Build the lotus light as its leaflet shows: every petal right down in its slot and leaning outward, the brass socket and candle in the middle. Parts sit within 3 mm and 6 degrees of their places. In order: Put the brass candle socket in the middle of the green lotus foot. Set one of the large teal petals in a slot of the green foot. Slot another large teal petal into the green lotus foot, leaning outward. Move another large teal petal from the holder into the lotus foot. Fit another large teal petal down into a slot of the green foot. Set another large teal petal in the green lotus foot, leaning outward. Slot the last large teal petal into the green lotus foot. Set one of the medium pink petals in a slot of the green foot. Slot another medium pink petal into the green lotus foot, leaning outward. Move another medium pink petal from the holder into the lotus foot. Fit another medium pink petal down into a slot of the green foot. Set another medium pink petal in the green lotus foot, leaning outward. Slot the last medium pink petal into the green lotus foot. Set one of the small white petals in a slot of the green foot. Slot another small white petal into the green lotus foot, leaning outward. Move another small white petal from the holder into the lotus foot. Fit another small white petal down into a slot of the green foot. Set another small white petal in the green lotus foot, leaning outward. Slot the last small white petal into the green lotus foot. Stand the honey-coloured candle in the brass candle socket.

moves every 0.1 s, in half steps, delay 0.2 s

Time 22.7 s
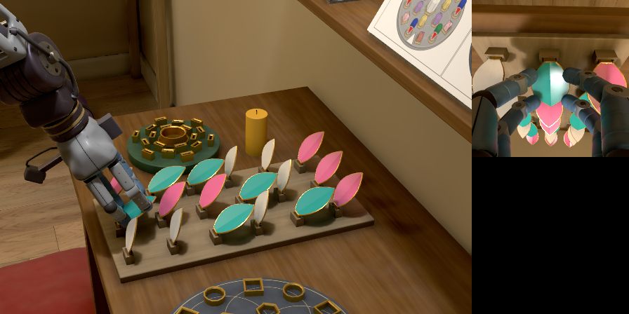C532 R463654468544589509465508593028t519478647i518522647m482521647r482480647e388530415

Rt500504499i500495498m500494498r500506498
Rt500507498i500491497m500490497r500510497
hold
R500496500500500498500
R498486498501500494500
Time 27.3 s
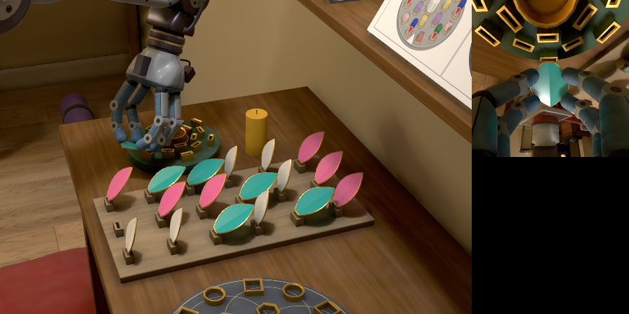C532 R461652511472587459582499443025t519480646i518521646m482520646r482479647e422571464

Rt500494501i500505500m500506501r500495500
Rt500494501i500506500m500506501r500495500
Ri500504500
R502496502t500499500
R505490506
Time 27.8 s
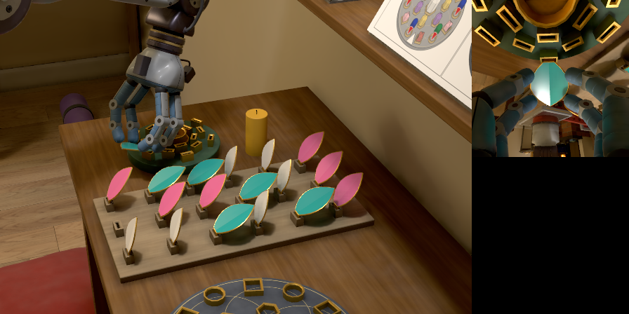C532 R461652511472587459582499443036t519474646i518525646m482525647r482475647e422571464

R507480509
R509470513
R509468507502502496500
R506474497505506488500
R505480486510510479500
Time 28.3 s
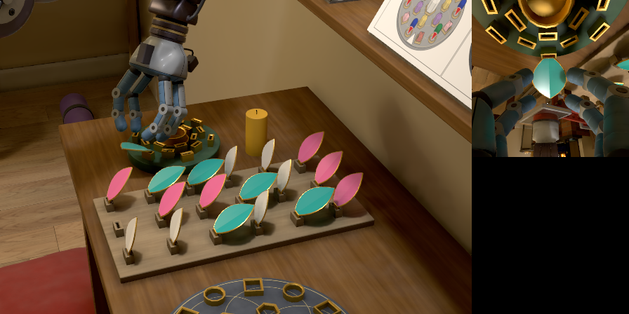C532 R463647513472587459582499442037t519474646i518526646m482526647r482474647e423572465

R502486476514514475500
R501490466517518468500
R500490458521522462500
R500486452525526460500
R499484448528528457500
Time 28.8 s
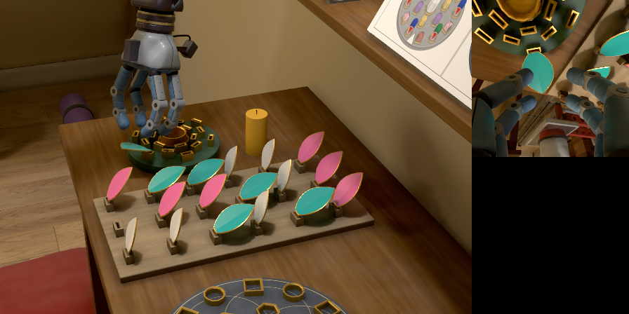C532 R464644507488595472573489432037t519474646i518526646m482526647r482474647e416558455

R499484446530528457500
R497486444534526459500
R497488446535524461500
R496490450533522465500
R494498460530518471500
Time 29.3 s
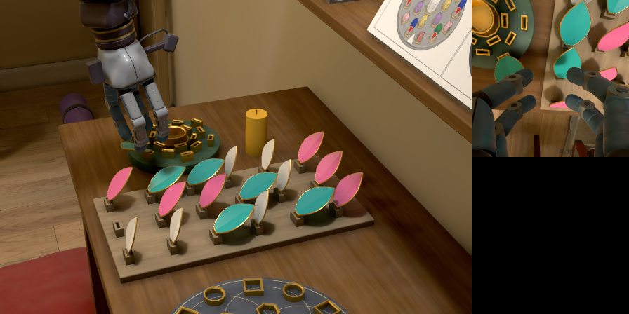C532 R465640494521598499548488413037t519474646i518526646m482526647r482474647e399537432

R499506470524514478500
R503514484515508487500
R505518493507504493500
R506516499
hold
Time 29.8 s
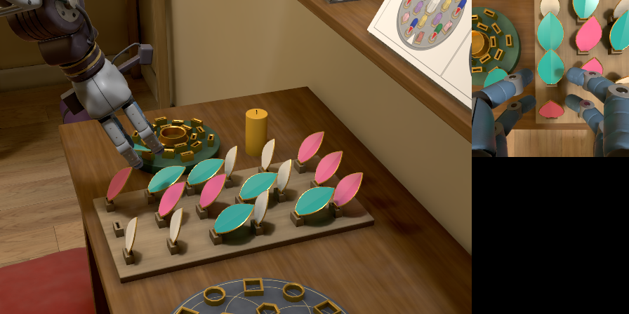C532 R466641487541590515535500406037t519474646i518526646m482526647r482474647e388530418

hold
hold
R506510501
R512524505502500500500
R521542506
R525552508502500500500
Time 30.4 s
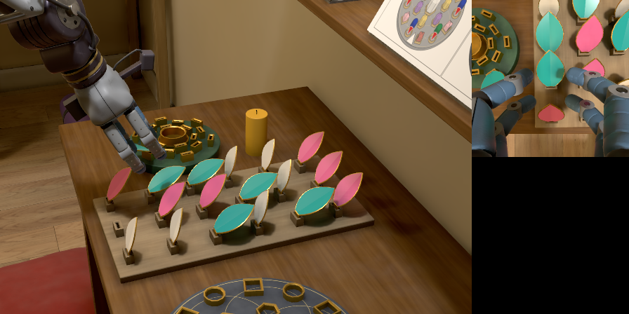C532 R467643487542589515535500406037t519474646i518526646m482526647r482474647e389531419

R523546508
R516532505
R508516503
hold
hold
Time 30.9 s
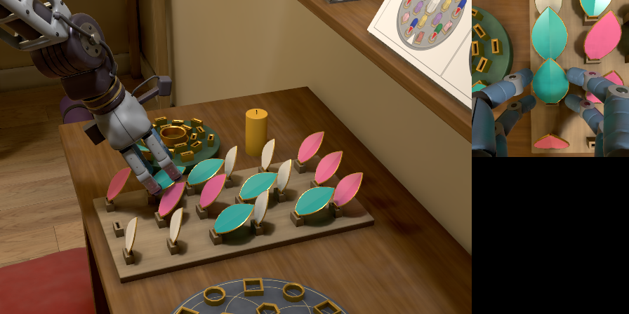C532 R472654488542589516535501406037t519474646i518526646m482526647r482474647e397535426

hold
Rt500503500i500497500m500496500r500504500
Rt500506500i500494500m500495500r500507500
Rt500509500i500491500m500495500r500505500
Rt500504500i500496500m500500499r500501500
Rt500504500i500496500m500500499
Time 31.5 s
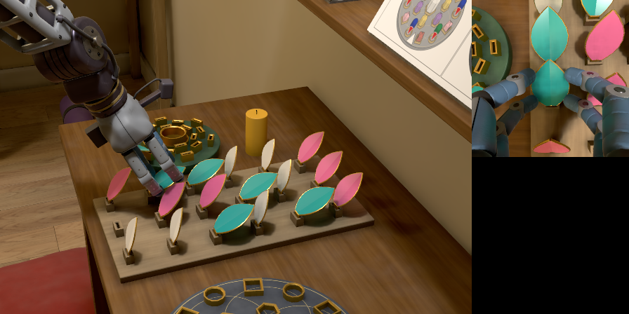C532 R472654489542589516535501406029t519478646i518523646m482524647r482477647e397535426

Rt500501500i500498499m500496499r500504499
Rt500504498i500493497m500491498r500509497
Rt500505498i500491497m500490498r500510497
R500496500502500498500
R498488500502500496500t500504499i500493498m500493498r500508498
R498478500501498494500t500503499i500494498r500507498
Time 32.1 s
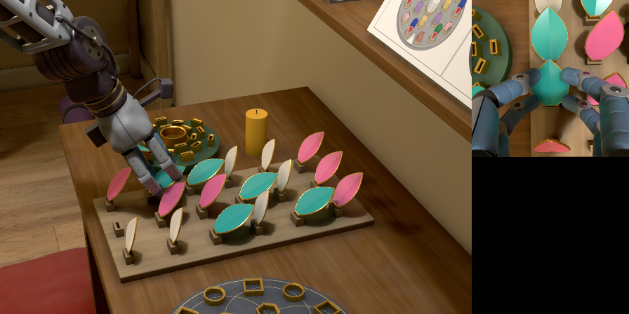C532 R472654489542589516535501406022t519482646i518520646m482522646r482478647e397535426

R498468502501496492500m500494498
R501464510497490494500m500494499
R504468524492482497500
R506474544484468499500
R509478561480456502500
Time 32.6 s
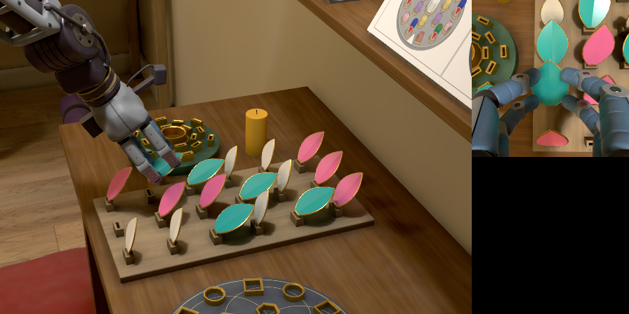C532 R472649489546587518537500407022t519482646i518520646m482521646r482478647e394533423

R508480572478446504500
R507482578480440506500
R503486582483436508500
R501490582487434511500
R495492583493434513500
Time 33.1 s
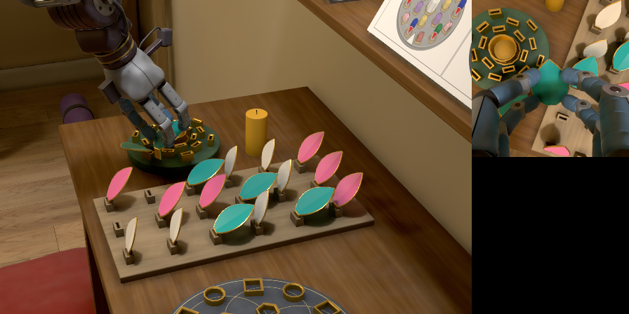C532 R473642506536591521572487432022t519482646i518520646m482521646r482478647e398536430

R491496583499432514500t499504499i500493498m500493498r500508498
R487500583505432514500i500492498m500492498r500509498
R485502582511432515500r500510497
R483504576517434515500
R484508570521438512500t500505498
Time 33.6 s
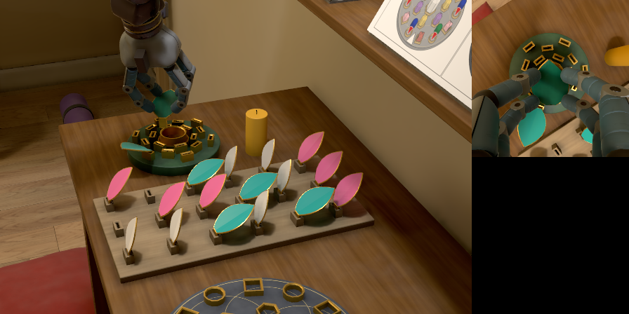C532 R471641528510595530599494486022t519482646i518520646m482521646r482478647e407545442

R487514559523446508500
R490522545521458506500
R493526529514474505500
R495526514508488503500t499504499i500493498m500493498r500508498
R499520506504494502500t499503499i500495498m500494498r500507498
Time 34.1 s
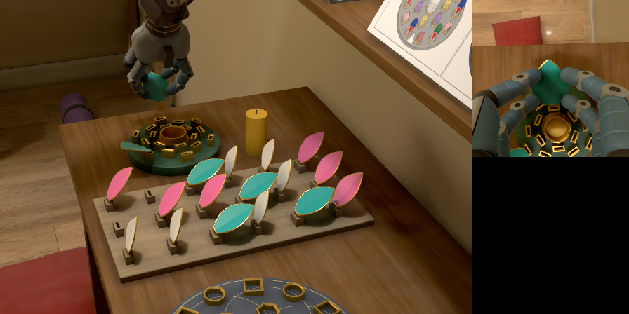C532 R465644545482588543593502536022t519482646i518520647m482521647r482478647e417555451

hold
R500502500500500500500
Rt500503499
hold
hold
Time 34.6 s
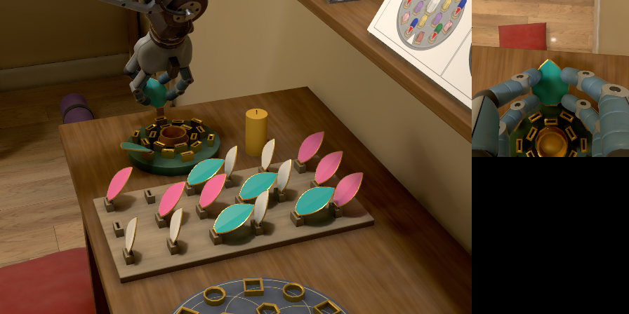C532 R465647548477586545591501542022t519482646i518520646m482521647r482478647e420558453

R500500500496502498500
R500500500494502499500
R500500502494502499500
R500504500494502501500
R498510500
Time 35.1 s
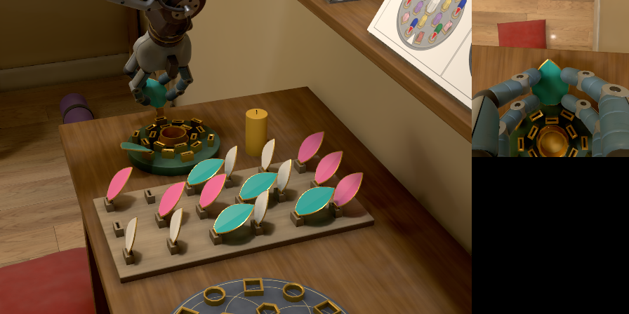C532 R465648548479588543591502541022t519482646i518520646m482521647r482478647e419558453

R500514500
R500516500
R500516500
R500520498i500494498r500508498
R500512500r500507498
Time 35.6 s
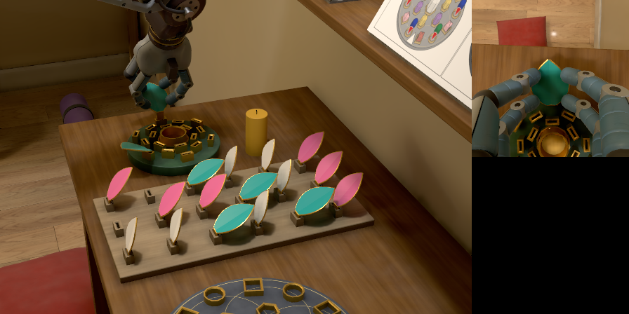C532 R465650548479588542591503540022t519482646i518520646m482521646r482478647e420559454

Rr500508498
Rt500504499i500493498m500493498r500509497
Rt500503499r500508497
Ri500494498m500494498r500507498
Rt500502499i500495499m500495499r500506498
Rt500498500i500500499m500499500r500502499
Rt500493500i500504500m500503500r500497499
Rt500492501i500506500m500505500r500496500
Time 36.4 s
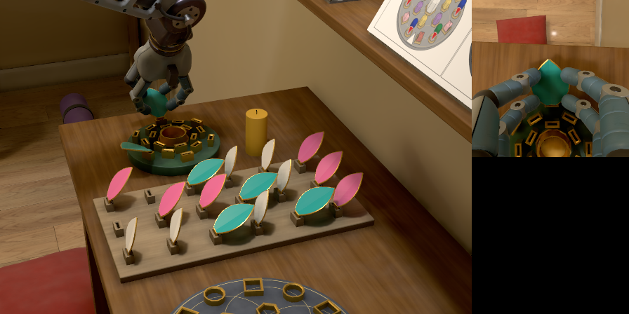C532 R465652548479588542591503540022t519482646i518520646m482521646r482478647e420560455

Rt500493501i500506501m500505500r500496500
Rt500497500m500503500
R502496498m500501500
R503488494
R505476488500498498500
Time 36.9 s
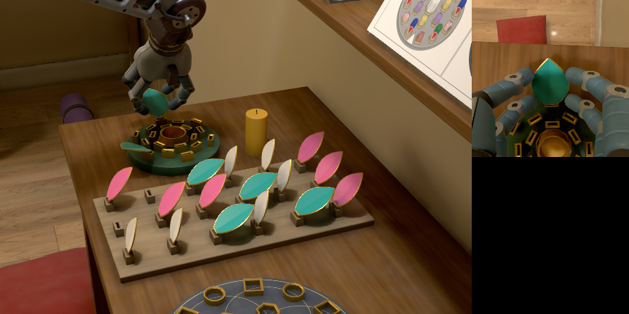C532 R464652548479588541591503540036t519474647i518526647m482526647r482474647e420560455

R506468481
R510468473499492492500
R511476465498482482500
R512484453495470468500
R515490438492456457500
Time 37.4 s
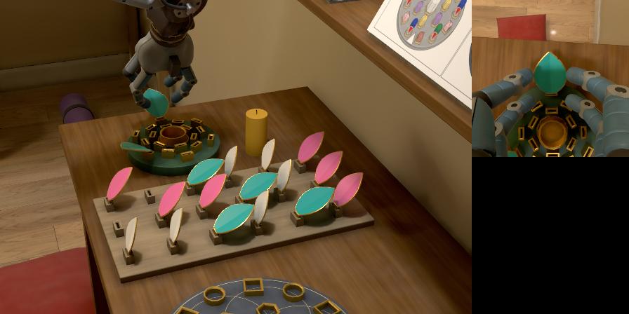C532 R466647545479589541591502542037t519473646i518526647m482526647r482474647e419557452

R516490426489446449500
R517490418483440445500
R518488414479438446500
R518488414475436448500
R518488412473436450500
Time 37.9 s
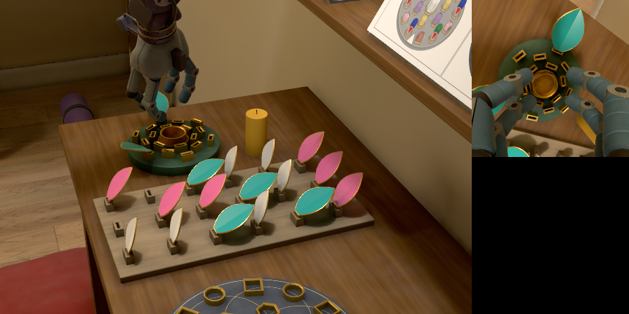C532 R471643527502595531560474576037t519473646i518526647m482526647r482474647e411546442

R516490410470436452500
R516490414470440456500
R513492423471446462500
R512496437475454470500
R514506453480464478500
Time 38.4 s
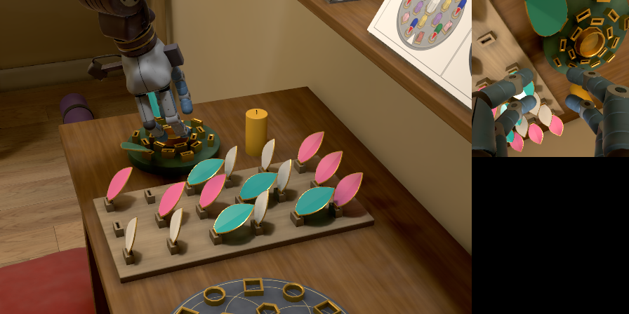C532 R477640503530593519496481598037t519473646i518526647m482526647r482474647e400537430

R513512471487478485500
R511516487493490491500
R508514495496496496500
hold
R502502500500500500500
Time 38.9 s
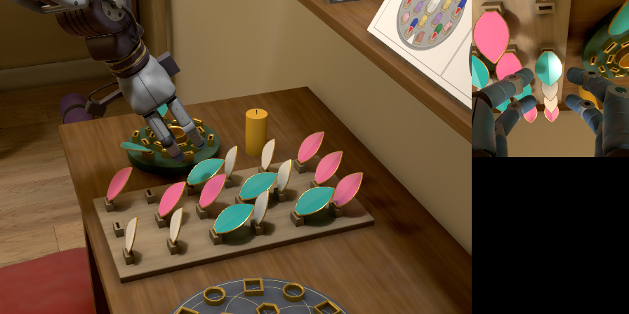C532 R481641492542589516467499594037t519473646i518526647m482526647r482474647e397534425

hold
hold
R504510502
R510524505
R521542508
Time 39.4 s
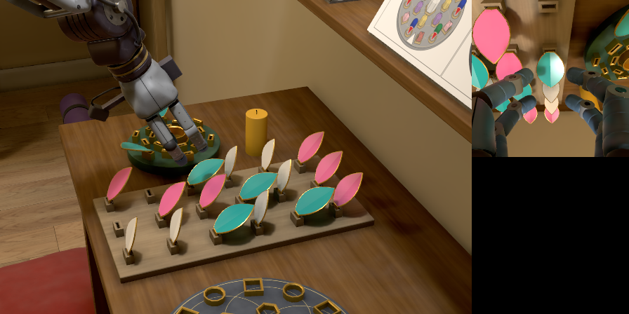C532 R482643492543589516465500594037t519473646i518526647m482526647r482474647e398535425

R527552510
R523548508
R514532505
R506514501
hold
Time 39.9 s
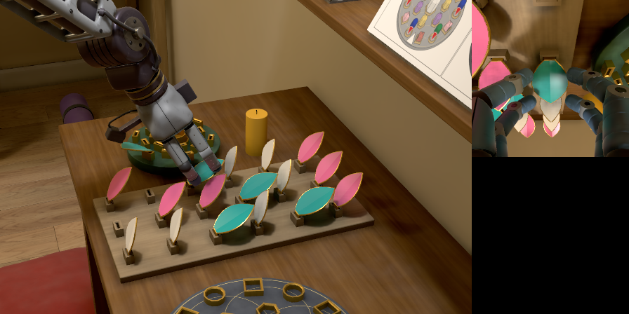C532 R486653494542589515465500594037t519473646i518526647m482526647r482474647e405539431

R500500500
hold
Rt500501500i500498500m500498500r500502500
Rt500505500i500494500m500495500r500505500
Rt500508500
Rt500504500i500494500m500495500r500505500
Rt500505500i500499499m500495500r500505500
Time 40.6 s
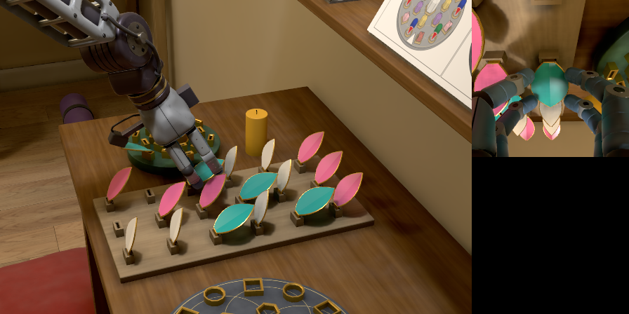C532 R487655494543589516466500594031t519476646i518523647m482523647r482477647e406540432

Rt500505500m500495500r500505500
Rt499500500i500497499m500499499r500502499
Rt500502499i500492499m500494498r500507498
R502500500t500504498i500490498m500491497r500509497
R500492500502500496500m500491497
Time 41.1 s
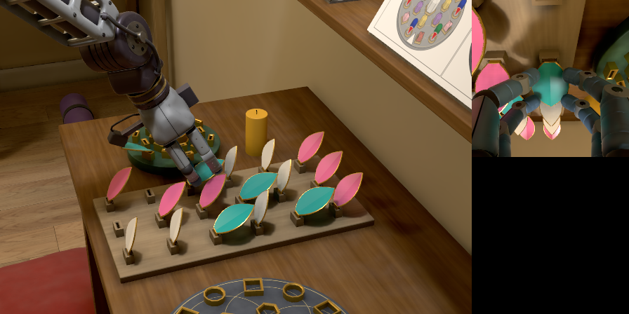C532 R487655494543589515466500594025t519481647i518522646m482521647r482479647e406540432

R498480500501500494500
R498468504501498492500
R497464510501496494500t500504499i500492498m500493498r500508498
R499466532500490496500m500492497r500509497
R499472558498482500500
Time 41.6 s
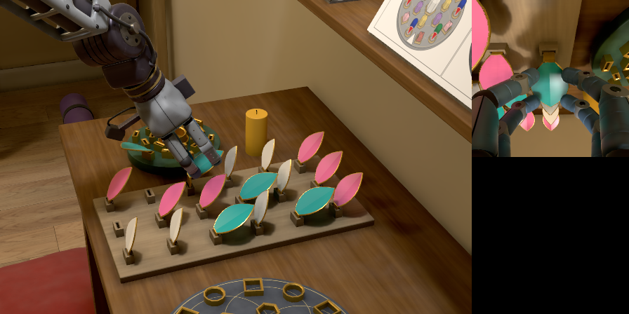C532 R487650495546587517465501594024t519481646i518521647m482520647r482479647e404538431

R502482588496472502500
R503484606496464502500
R503490620500458502500
R503490624502456500500i500491497m500492497r500510497
R502494618504458500500
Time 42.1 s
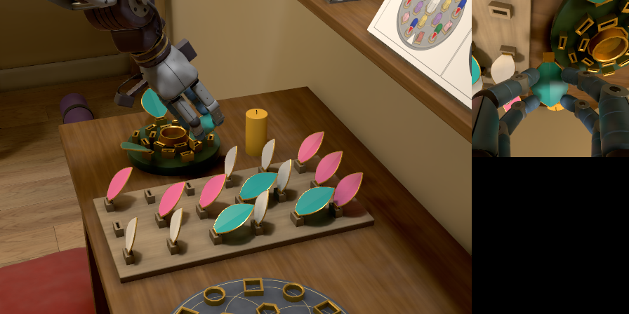C532 R487644512542588523447503585024t519481647i518520647m482520647r482479647e405541436

R501498604506464499500
R499506580506472499500
R499516556504480500500
R501522530504488500500
R501524514502494500500
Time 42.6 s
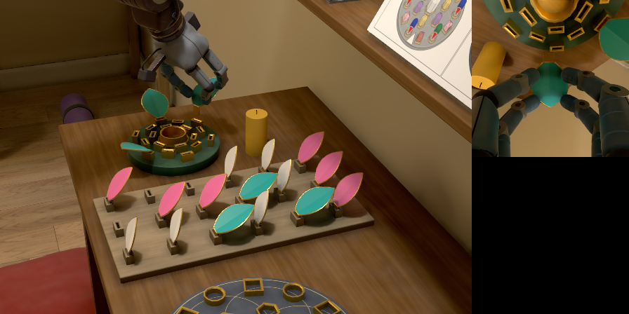C532 R486644543530587539421500561024t519481647i518520647m482520646r482479647e412551449

R500514502
hold
hold
R500502500
hold
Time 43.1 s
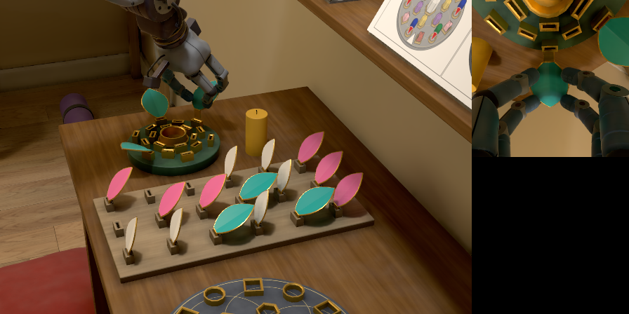C532 R486648545529587541418500558024t519481647i518520647m482520646r482478647e414554452

R500500502498500502500
R500498502496500502500
R500500502494502503500
R498502502494502503500
R498508502496500502500
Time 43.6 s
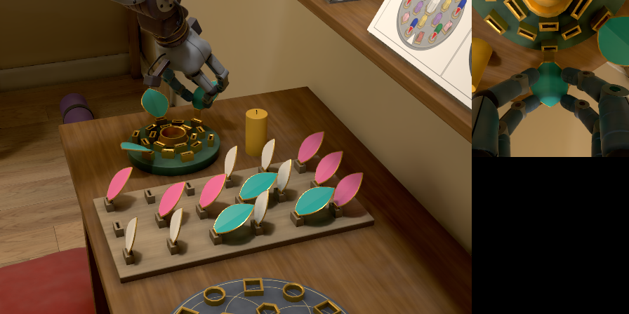C532 R486648546528588539419500558024t519481647i518520647m482520646r482478647e414554452

R500512500
R500514500
R500514500
R500516500
R500516500
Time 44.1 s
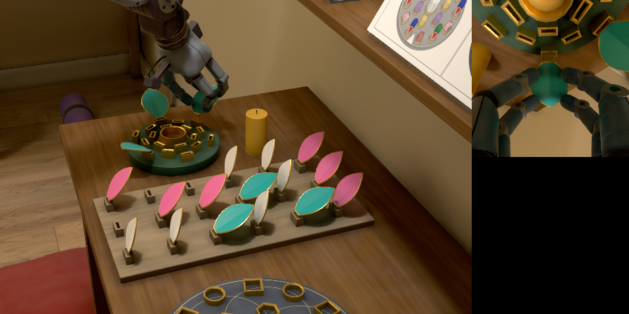C532 R486650546527589537419500558024t519481647i518520647m482520646r482478647e415556454

R500510500
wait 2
Ri500492497m500493497r500509497
Rt499500499i500498499m500498499r500503498
Rt499495500i500504500m500504500r500498499
Rt500494500i500506500m500506500r500496499
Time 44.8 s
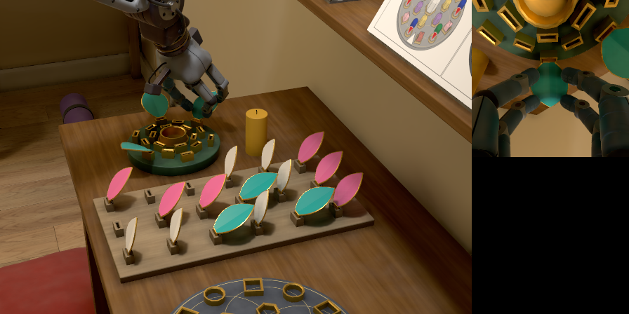C532 R486653546527589537419500558024t519481647i518520647m482520646r482478647e415556454

Rt500494500i500506500m500507500r500495500
Rt500497500m500504500
Ri500501500
Rr500500501
R498496498
